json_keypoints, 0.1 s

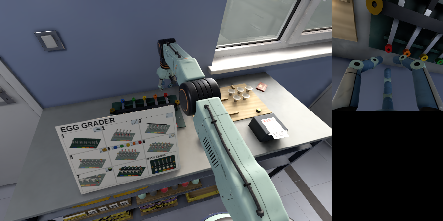R 745 10 116, 15 0 -99, 32 94 5, 28, tips 0 -22 147, 19 11 146, -19 11 147. Base. Head -15 48. Camera 45 190 704, 65 -17 -74, -26 -97 0
{"arm": {"points": [726.1, 10.0, 234.1, 736.8, -12.6, 114.3, 752.3, 32.6, 116.7], "thumb": [0.0, -22.0, 146.7], "index": [19.0, 10.7, 146.2], "middle": [-19.1, 10.8, 146.7]}, "base": [0.0, 0.0, 0.000], "head": [-0.261, 0.838]}

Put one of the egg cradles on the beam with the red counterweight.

{"arm": {"points": [726.0, 9.6, 234.1, 736.8, -12.9, 114.3, 752.3, 32.2, 116.8], "index": [19.0, 10.9, 146.1], "middle": [-19.1, 10.9, 146.8]}, "base": [0.2, -32.4, 0.000]}
